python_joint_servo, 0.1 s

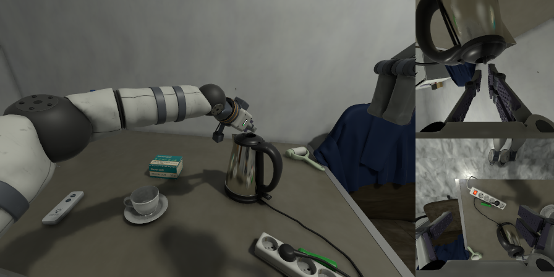R joints 170 31 65 76 -42 -113 43, 355 -196 1151, 0 0 -100, 0 100 0, 120. L joints 129 15 74 64 -96 -33 16, 689 1 1026, 77 -42 -48, 58 78 25, 13. Torso joints 402. Camera 138 20 1202, 90 20 -38, 22 -98 0
right.servo_j([2.960, 0.536, 1.141, 1.326, -0.738, -1.967, 0.758])
right.gripper.move(0.120)
left.servo_j([2.247, 0.264, 1.288, 1.108, -1.671, -0.579, 0.276])
left.gripper.move(0.013)
torso.move(0.402)

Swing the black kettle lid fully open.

left.servo_j([2.213, 0.244, 1.278, 1.064, -1.669, -0.548, 0.256])
